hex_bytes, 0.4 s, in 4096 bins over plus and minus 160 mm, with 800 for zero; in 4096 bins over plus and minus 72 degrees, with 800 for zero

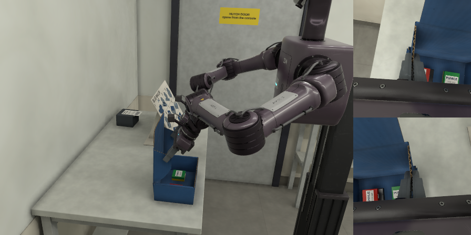R 7 551 1183, -57 82 10, 17 0 98, 2. L -18 551 971, -57 82 3, 5 0 100, 2. Base. Camera 742, 1 37 93, 100 -3 0

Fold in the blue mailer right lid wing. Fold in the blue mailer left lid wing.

5D080C80D81F8C9821FFF5C97F58077E28CD7E2FFF800800800
